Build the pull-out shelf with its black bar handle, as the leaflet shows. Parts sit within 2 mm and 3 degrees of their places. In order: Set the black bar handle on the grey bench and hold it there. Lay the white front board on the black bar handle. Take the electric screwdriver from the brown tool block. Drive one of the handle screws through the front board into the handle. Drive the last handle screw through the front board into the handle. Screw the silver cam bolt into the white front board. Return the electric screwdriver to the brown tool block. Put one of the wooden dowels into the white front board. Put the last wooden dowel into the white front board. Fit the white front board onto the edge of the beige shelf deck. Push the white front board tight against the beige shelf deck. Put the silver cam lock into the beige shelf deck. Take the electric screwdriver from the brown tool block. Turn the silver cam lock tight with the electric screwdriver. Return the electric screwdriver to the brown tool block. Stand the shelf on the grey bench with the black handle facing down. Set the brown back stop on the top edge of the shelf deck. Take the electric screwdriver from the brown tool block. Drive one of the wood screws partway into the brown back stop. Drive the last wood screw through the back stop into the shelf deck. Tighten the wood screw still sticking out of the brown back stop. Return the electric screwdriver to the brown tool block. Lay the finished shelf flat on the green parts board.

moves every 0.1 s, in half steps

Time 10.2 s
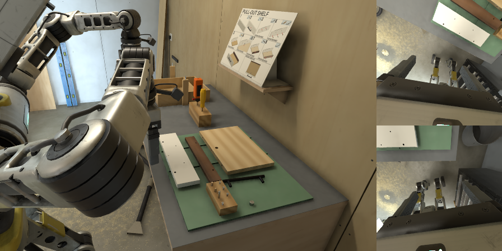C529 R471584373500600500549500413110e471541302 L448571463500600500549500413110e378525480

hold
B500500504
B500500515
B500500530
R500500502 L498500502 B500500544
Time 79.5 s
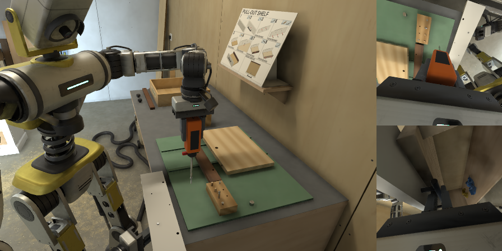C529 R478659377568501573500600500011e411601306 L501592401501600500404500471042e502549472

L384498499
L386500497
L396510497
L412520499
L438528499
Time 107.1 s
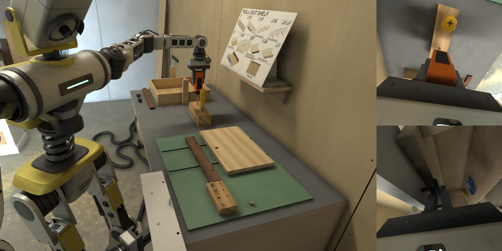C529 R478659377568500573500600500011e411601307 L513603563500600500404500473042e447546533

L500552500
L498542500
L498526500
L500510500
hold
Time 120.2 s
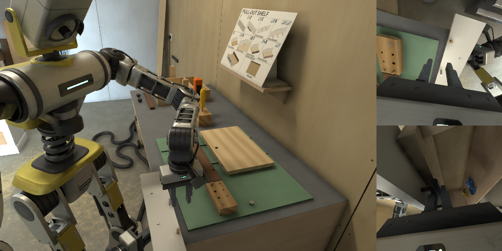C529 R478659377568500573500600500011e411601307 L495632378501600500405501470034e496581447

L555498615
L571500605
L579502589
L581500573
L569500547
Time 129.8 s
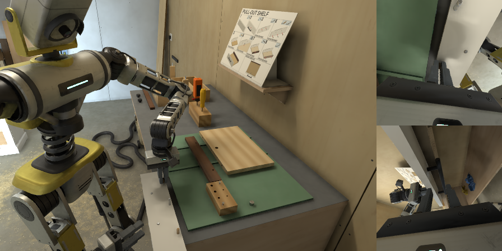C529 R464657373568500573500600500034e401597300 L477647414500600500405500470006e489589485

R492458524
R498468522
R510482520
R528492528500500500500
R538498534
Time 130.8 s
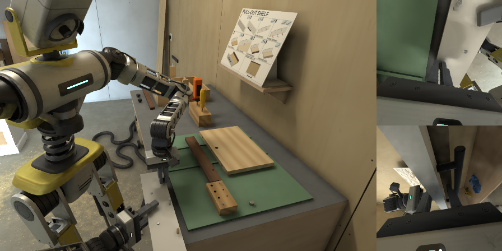C529 R475650387569500572500600500036e407600304 L477647414500600500405500470006e489589485

hold
hold
R500500500500500500464
hold
hold
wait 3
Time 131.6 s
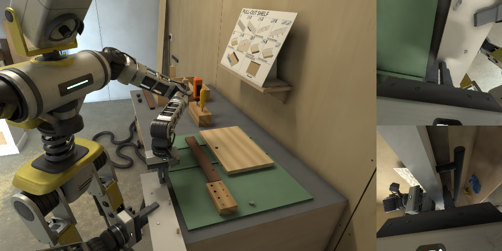C529 R475650387569500572500600500018e407600304 L477647414500600500405500470006e489589485

L500500500500500500518
hold
hold
hold
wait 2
L500488500
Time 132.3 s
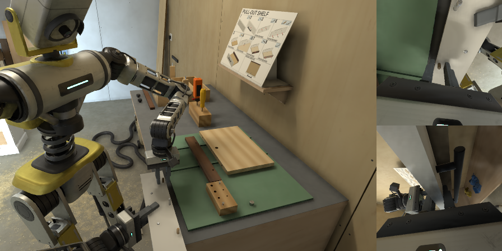C529 R475650387569500572500600500018e407600304 L477647414500600500405500470024e489589485

L500474502
L500472502
L500478502500502500500
L500488500
L500496500
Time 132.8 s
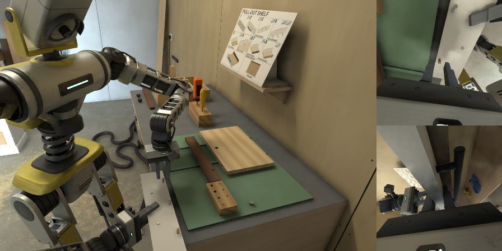C529 R475650387569500572500600500018e407600304 L477641414500600500404500471024e490587485

hold
L500500500500500500476
hold
hold
hold
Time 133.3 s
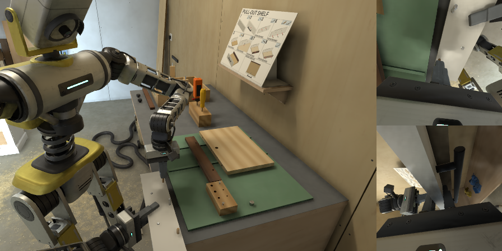C529 R475650387569500572500600500018e407600304 L477641414500600500404500471000e490587485

hold
hold
hold
L500508500
L500516500
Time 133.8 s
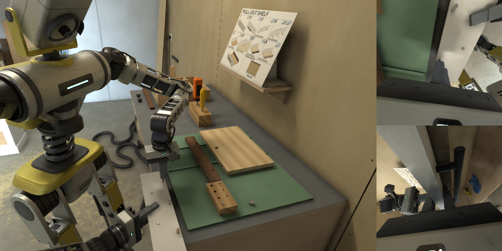C529 R475650387569500572500600500018e407600304 L477643414500600500404500471000e490587485

L500516500
L500514500
L500520500
L500524500
L500528500
L500530502
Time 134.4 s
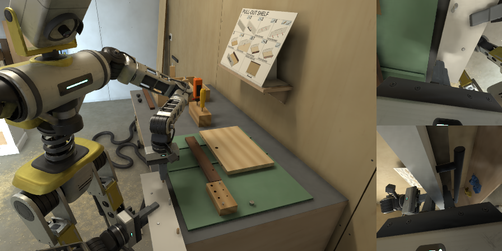C529 R475650387569500572500600500018e407600305 L477643414501600500404501471000e490588485

L500532502
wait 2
L502508500
L502488494
L512474464
L519470432
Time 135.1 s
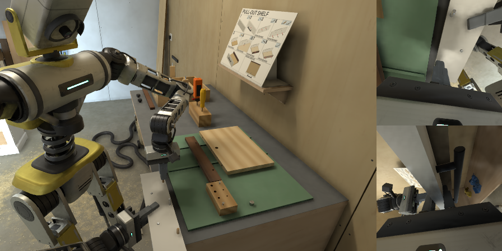C529 R475650387569500572500600500018e407600304 L478641411500600500404500471000e491588481

L523478416
L525484416
L521492428
L517498440
L517500444
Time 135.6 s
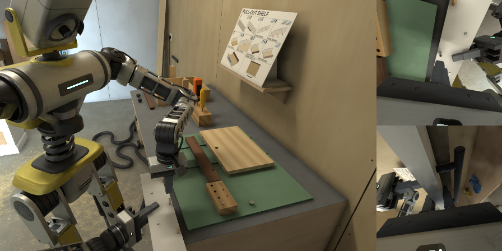C529 R475650387569500572500600500018e407600304 L484637390500600500404500471000e495588461

L519500440
L519502434
L519506430
L521512424
L523516422e485488426
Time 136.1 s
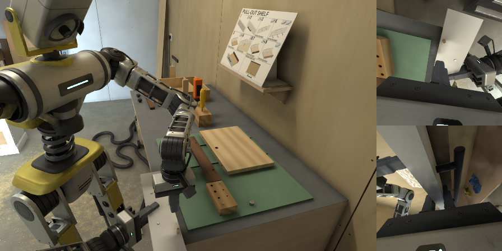C529 R475650387569500572500600500018e407600304 L489638373500600500404500471000e493586443

L519516438e485488442
L512516460
L506516482
L502516496
L500514500
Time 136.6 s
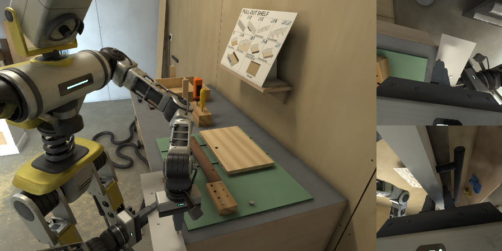C529 R475650387569500572500600500018e407600304 L492642361500600500404500471000e490585433

L500514500
L500516500
L500522500
L500526502
L500530502
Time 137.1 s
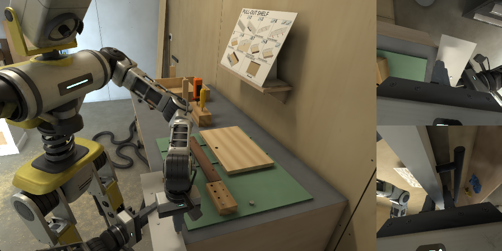C529 R475650387569500572500600500018e407600305 L492643361501600500404501471000e489585433

hold
hold
hold
L498534502
L500538502
hold
